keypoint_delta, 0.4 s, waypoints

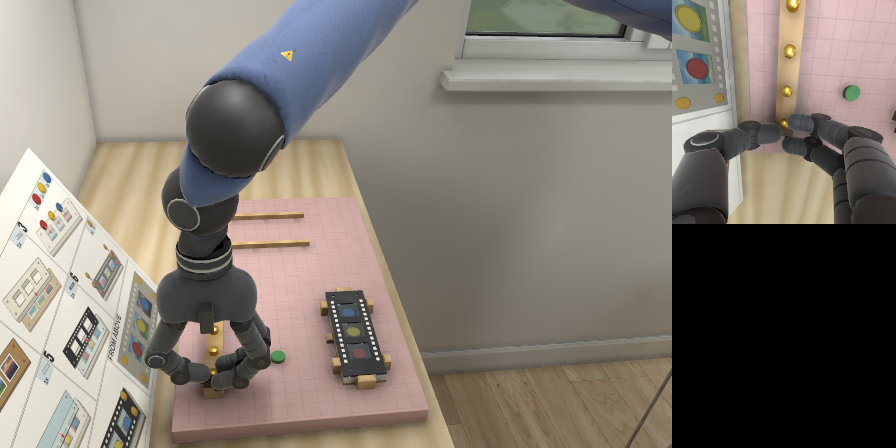R -118 591 537, 0 100 0, 99 0 15, 3, tips 0 -14 158, 15 13 160, -15 9 159. Camera 1502, 3 55 84, 100 -6 0

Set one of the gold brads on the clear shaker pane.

R500480500505500501496500500t500504498i500495498m500497500
